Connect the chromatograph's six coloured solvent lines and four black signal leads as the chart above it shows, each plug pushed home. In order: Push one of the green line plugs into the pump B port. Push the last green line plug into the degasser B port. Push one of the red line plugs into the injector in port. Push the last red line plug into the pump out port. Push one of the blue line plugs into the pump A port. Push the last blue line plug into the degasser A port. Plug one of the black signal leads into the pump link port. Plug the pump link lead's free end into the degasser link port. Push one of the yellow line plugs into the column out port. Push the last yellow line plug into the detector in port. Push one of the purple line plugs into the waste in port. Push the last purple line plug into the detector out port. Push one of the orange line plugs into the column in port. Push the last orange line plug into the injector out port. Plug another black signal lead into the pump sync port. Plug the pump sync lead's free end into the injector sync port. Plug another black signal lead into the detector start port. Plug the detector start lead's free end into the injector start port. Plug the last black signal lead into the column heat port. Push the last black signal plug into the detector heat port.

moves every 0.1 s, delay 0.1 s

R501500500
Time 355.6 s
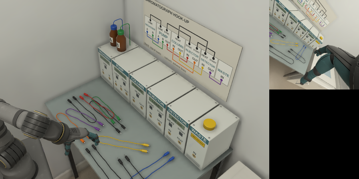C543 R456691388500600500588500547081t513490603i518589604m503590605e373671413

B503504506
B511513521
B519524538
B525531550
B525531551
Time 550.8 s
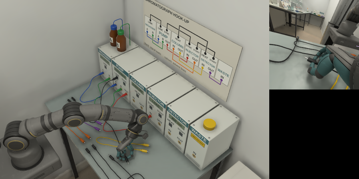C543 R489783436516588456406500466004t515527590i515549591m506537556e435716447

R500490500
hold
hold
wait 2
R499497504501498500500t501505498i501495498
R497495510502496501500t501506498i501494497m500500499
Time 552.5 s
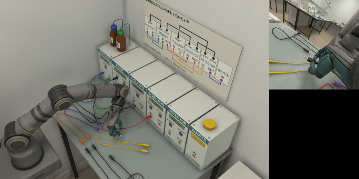C543 R475771469525595480437500423002t514529590i517548592m506538553e422697456

R472486561508473502500t503514493
R472487561508473501500
R472487561508474501500
R472487561509474500500
R473487561509475500500t502512494i501489493
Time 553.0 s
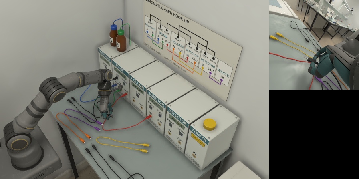C543 R464767493527596499467508406002t515529590i516548591m506538553e415692461

R473487561509475500500t502508497i501492496
R473488562510476500500t502506498i500494497
R474489562510476500500i498493497
R475489562511477500500i499493497
R476489562511477500500
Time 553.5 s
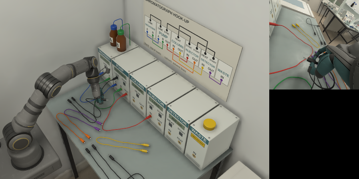C543 R454762517524595519499520402003t515528591i516548592m506538553e410691466

R477489561512478500500
R479490561512479500500t501509496i502492496
R482492560512481499500t501510495i502491495
R486494560513482499500t501512494i502490494
R494498560513484499500i502488493
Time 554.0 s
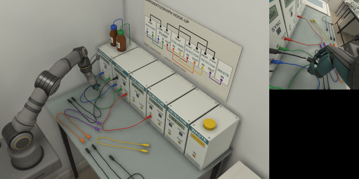C543 R445758542516591538526534409003t516528591i516548592m506538553e408695473

R501501559514485499500t502514493i502487492
R508505555514487499500
R512506549514488498500t502514492
R512506541512490498500
R510504534511491498500
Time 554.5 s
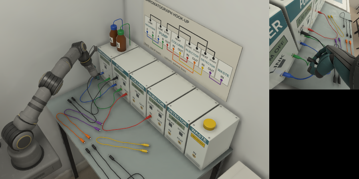C543 R445759564508583556542548423002t516529590i515548592m506538553e408705482

R507503526
R506501518505496499500
R504500511503498499500t501512494i502488493
Rt501508497i502492496
Rt501506498i501494497
